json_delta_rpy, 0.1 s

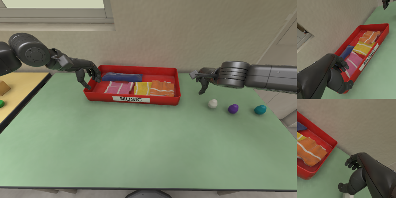R 576 -244 133, 21 -2 -98, 97 -9 21, 57, tips 15 11 124, 21 83 125, 4 83 125, -13 83 122, -28 86 109. L 545 239 177, 2 -8 -100, -88 47 -5, 35, tips 15 -22 124, 21 -72 125, 4 -72 125, -13 -73 122, -27 -75 109. Base. Head 0 40. Camera 140 0 515, 68 0 -73, 0 -100 0

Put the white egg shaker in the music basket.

{"right": {"position": {"x": -5.6, "y": -14.0, "z": -3.1}, "rotation": {"roll": -0.1, "pitch": -1.0, "yaw": -0.4}, "grip": 0.66, "thumb": {"thumb_x": -0.1, "thumb_y": -1.0, "thumb_z": 0.0}, "index": {"index_x": 0.0, "index_y": 1.0, "index_z": 0.0}, "middle": {"middle_x": 0.0, "middle_y": 1.1, "middle_z": 0.0}, "ring": {"ring_x": 0.0, "ring_y": 1.0, "ring_z": 0.0}}}
